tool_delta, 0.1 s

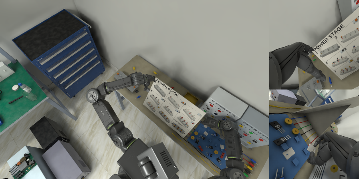R 465 1154 290, 6 99 11, -87 0 50, 11, tips 14 22 90, 15 54 92, 5 37 56, -8 35 50, -18 34 45. L 46 899 511, 0 100 0, -69 0 -72, 81, tips 13 10 103, 18 -89 104, 3 -90 105, -11 -90 102, -24 -88 86. Base. Camera 1211, -6 88 47, 100 7 0

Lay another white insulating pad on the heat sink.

R521506473500500500497t500501499i501496498m500500501r500500501l500500500 L500500500500500500500 B500500500
